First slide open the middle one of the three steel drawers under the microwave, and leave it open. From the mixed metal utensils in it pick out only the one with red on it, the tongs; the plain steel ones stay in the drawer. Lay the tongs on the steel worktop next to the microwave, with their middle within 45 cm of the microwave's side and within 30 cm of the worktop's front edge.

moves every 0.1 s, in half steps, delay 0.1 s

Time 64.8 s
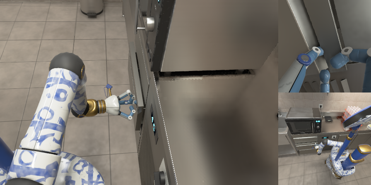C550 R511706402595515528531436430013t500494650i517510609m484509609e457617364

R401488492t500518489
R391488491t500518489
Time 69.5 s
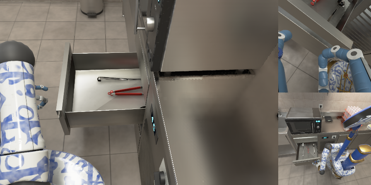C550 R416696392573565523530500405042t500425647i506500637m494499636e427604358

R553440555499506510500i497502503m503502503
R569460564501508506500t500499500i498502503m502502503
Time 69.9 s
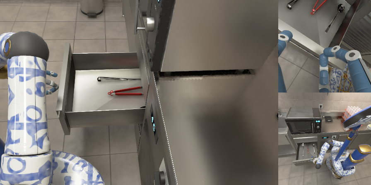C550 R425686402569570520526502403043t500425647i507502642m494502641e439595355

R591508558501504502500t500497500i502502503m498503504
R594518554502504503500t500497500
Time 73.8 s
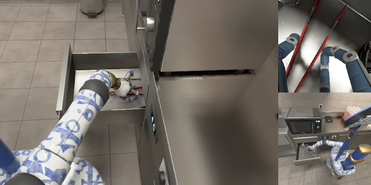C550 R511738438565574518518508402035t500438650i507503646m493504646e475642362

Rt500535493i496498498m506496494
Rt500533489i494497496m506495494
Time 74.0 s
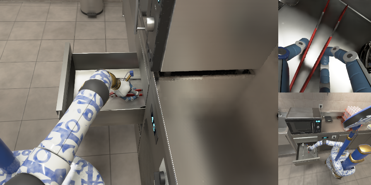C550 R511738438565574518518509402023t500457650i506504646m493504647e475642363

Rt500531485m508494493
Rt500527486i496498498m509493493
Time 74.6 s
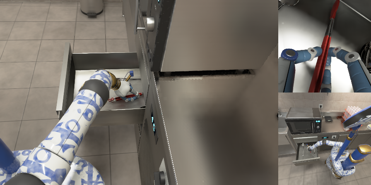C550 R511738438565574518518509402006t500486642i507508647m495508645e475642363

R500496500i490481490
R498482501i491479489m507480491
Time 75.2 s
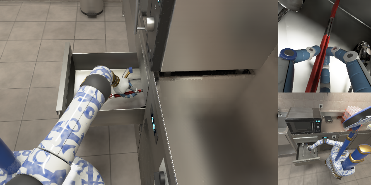C550 R509730438565574519518509402005t500483643i507504646m495504645e476635362

R409454490
R392460488e460460507
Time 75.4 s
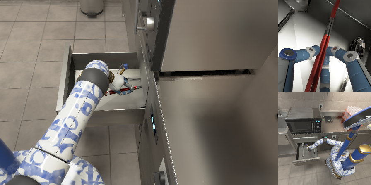C550 R504726437565574519518509402005t500483643i507504646m495504645e475629362

R388462486e458468508
R395458486
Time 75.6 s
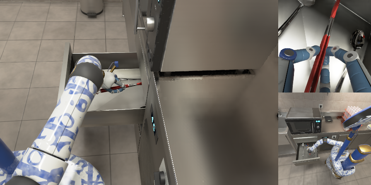C550 R490720436565574519518509402005t500483644i507503646m495504645e470624363

R406452489
R426434492
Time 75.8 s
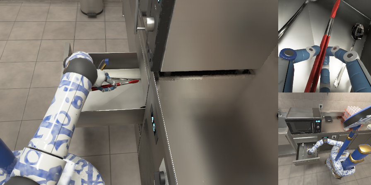C550 R480716435565574519518509402005t500483644i507503646m495504645e466621364

R450416494
R475398493
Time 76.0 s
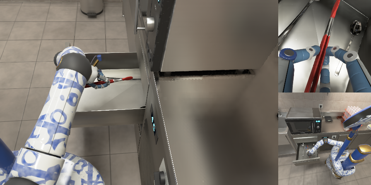C550 R473709434565574519518509402005t500483644i507503646m495504645e463616363

R487388494500502500500e507434475
R491388484498506501500
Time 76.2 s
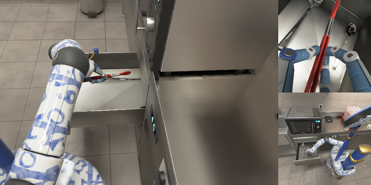C550 R471698433565574519518509402005t500483644i507503646m495504645e462609361

R490394471499510503500
R484400452499516503500
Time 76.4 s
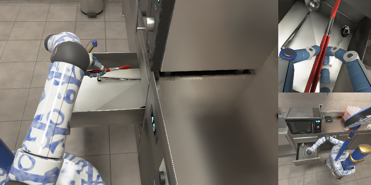C550 R470687431565574517516509402005t500482644i507503646m495504645e463602358

R479406436498520504500
R479410427498522504500
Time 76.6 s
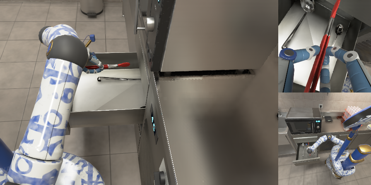C550 R468677426565575514510510401005t500482644i507503646m495504645e463595354

R482410425498524504500
R490410423497526502500
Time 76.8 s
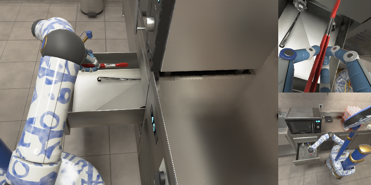C550 R466670420564576510505509401005t500482644i507503646m495504645e463587350

R495412422497526502500
R501412421497524502500
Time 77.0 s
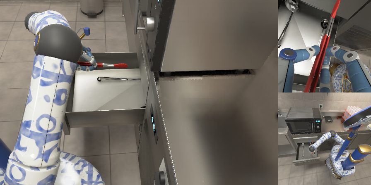C550 R465659410564577503494509401005t500482644i507503646m495504645e463581344

R507414420497524502500e506448441
R513416419496526500500
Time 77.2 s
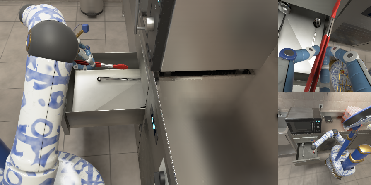C550 R465650402564577498487508401005t500482644i507503646m495504645e463574338

R520418419497526499500
R529418419497526499500
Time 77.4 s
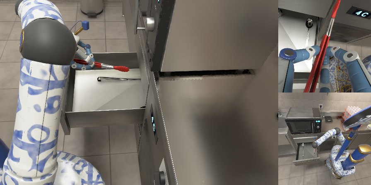C550 R467641394563577492478508403005t500482644i507503646m495504645e464569332

R538422418497528499500
R549430421496528498500
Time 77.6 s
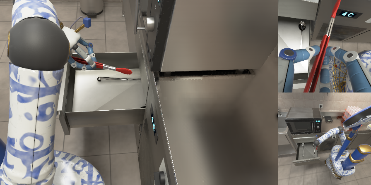C550 R470633385562577486470508405005t500482644i507503646m495504645e463564324

R557436423495526496500
R567444424495526496500
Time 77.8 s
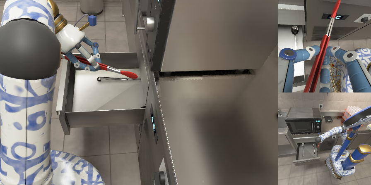C550 R476626377562576480461507408005t500482644i507503646m495504645e462560316

R575452427498526497500
R585462428498524497500
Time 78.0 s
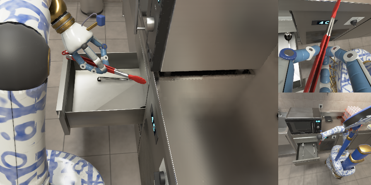C550 R483621369561575474453507412005t500482644i507503646m495504645e461557309

R591470429498522497500
R593476433498522497500
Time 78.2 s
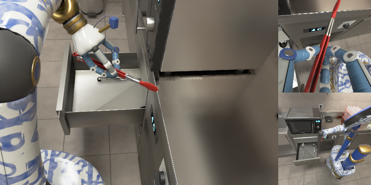C550 R492617362559575469446507416005t500482644i507503646m495504645e459554302

R596482433498520497500
R597486432498518497500
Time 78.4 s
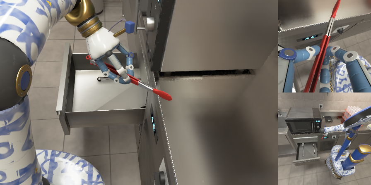C550 R501615355557574464440508420005t500482644i507503646m495504645e457553298

R596490431499516498500
R595494432499516498500
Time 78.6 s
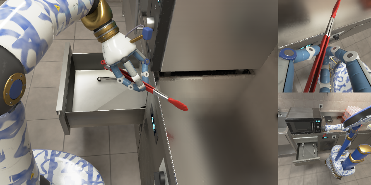C550 R512614348555573460435508424005t500482644i507503646m495504645e457553295

R596498431501516497500
R595500429501514497500
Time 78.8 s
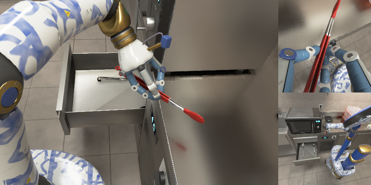C550 R521614340553573457431508428005t500482644i507503646m495504645e457552294

R594500427501512497500
R593504428499510498500
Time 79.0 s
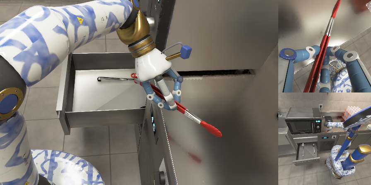C550 R531614333551573455427508432005t500482644i507503646m495504645e458552293

R594506427500510500500
R593508426502510499500
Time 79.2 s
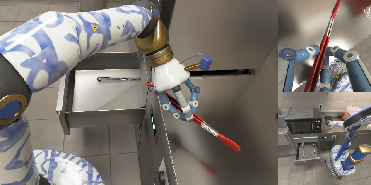C550 R541614325549573453425508435005t500482644i507503646m495504645e460553292

R589512426502508499500
R578518434502506499500
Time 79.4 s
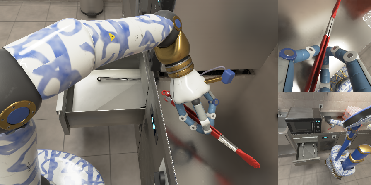C550 R550615318547574451422508438005t500482644i507503646m495504645e463553292

R566524446500504500500
R546530464500502500500
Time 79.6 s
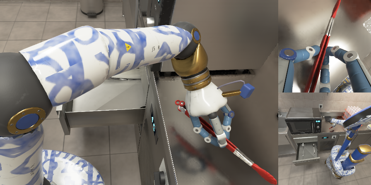C550 R558618311546574451421508440005t500482644i507503646m495504645e466554291

R530536480
R517538490
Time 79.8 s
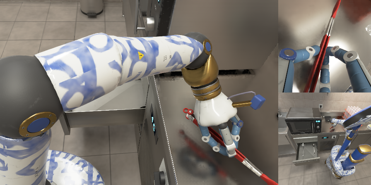C550 R562621308545574450420508440005t500482644i507503646m495504645e470555291

R510534497
R503520501502500499500
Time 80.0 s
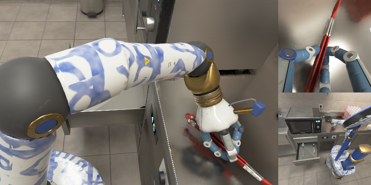C550 R563625307545574450420508440005t500482644i507503646m495504645e472555291

hold
R500500500
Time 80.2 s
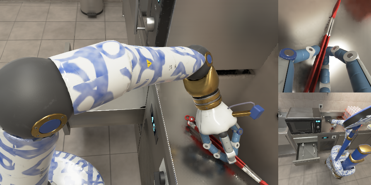C550 R564627307545574450420509440005t500482644i507503646m495504645e473555292

hold
R500500500
R500504500
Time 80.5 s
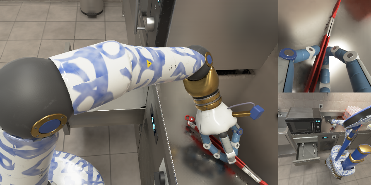C550 R564627307545574451420509440005t500482644i507503646m495504645e473555292

R500508500
R500510500
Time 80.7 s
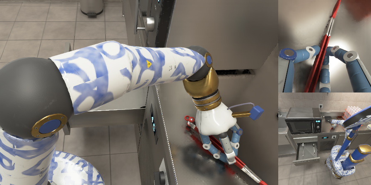C550 R564628307545574451420509440005t500482644i507503646m495504645e473555292

R500510500
R500512500
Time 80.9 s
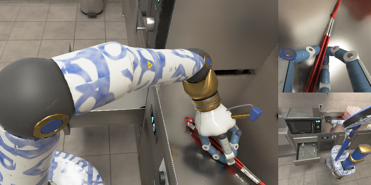C550 R564629307545574451420509440005t500482644i507503646m495504645e473556292

R500512500
R500498500
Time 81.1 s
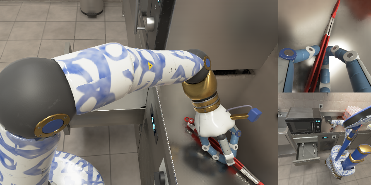C550 R564630307546574451420509440005t500482644i508502645m496503645e473556292

hold
Ri492501498m500499499
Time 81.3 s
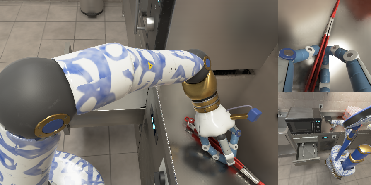C550 R564629307545574451420509440005t500481644i508502645m496503645e473556292

Ri488501496m500498499
Ri485500494m500496498
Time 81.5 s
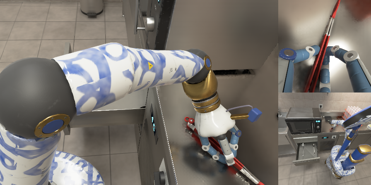C550 R564629307545574451420509440006t500484643i507505646m495506645e473556292

Ri484492491m503490496
Rt500493500i493497496m499495497
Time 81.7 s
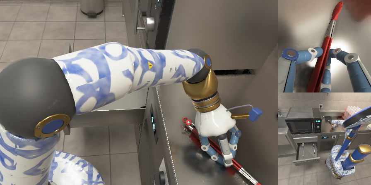C550 R564629307545574451420509440007t500488642i505510647m493509646e473556292

Rt500480504i500499499
Rt500474507i502500500m498495497
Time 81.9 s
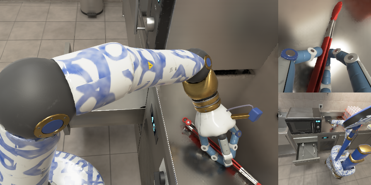C550 R564629307545574451420509440009t500484642i505509646m493508646e473556292

Rt500474505i502501500m498497499
Rt500473501m497498501
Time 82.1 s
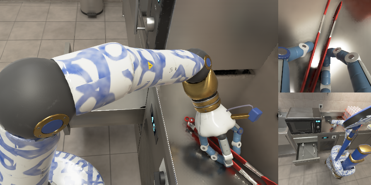C550 R564629307545574451420509440023t500463648i507510647m494507644e473556292

Rt500473498m495500504
Rt500473496m496501504
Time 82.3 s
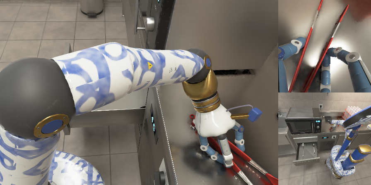C550 R564629307545574451420509440034t500447648i508510647m494507644e473556292

R500502500t500485499m496502504
Rt500497502m495503504
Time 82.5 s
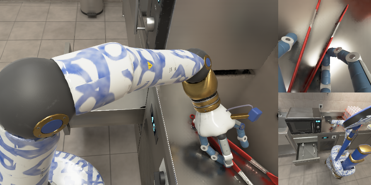C550 R564629307545574451420509440046t500430646i508510647m493507646e473556292

Rt500502503m494505504
Rt500500502m493506503
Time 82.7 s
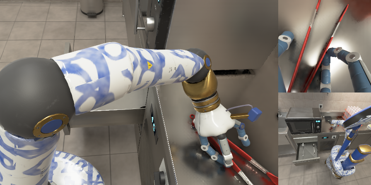C550 R564629307545574451420509440046t500429647i508510647m493508647e473556292

Rt500496501m492507502
Rt500495500m491508502
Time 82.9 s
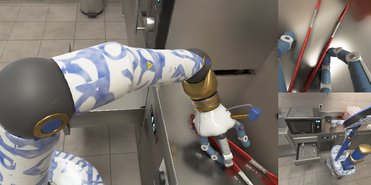C550 R564629307545574451420509440047t500429648i508510647m493508647e473556292

R499498498t500494499m491508501
R498486497m490507502
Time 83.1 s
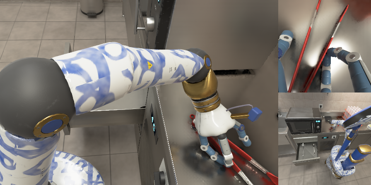C550 R564629307545574451420509440050t500425649i508510647m492510646e473556292

R495472496m491504502
R490454494t500498500i500499500m498498501
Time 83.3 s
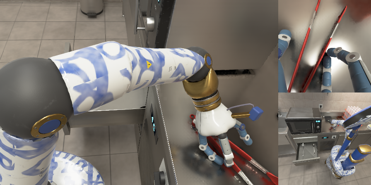C550 R563627307545574451420509440057t500423648i507510647m486515647e473555292

R479440491t500495499i502498500m504493499
R463430489t500494499i502497500m506492499
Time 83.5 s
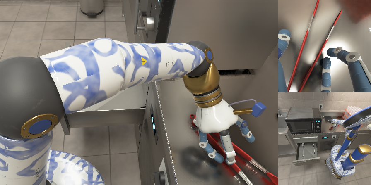C550 R562622306545574451421509440058t500421648i507510646m484514648e470555291

R451428487i502497500
R450436485t500497499
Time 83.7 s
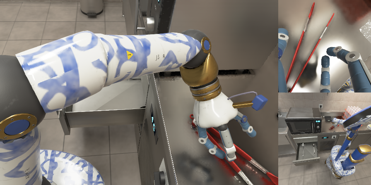C550 R558614305546574451421509440057t500417647i509508647m488509647e465553290

R456446488i501499500m501498500
R470462492
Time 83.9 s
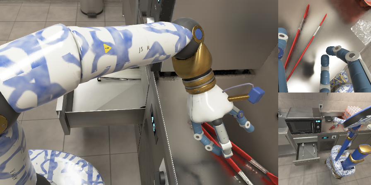C550 R553608304546574451421509440056t500416646i509507647m489507647e459552288

R481474495
R491488496t500499500
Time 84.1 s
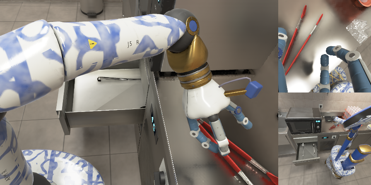C550 R550604303546574451421509440056t500415646i510506647m490506647e455552287

hold
hold
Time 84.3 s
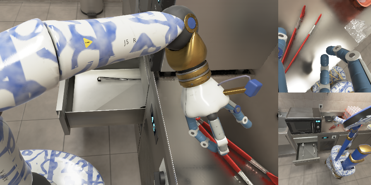C550 R549603303546574451421509440057t500414646i510506647m490506647e453552287

hold
hold
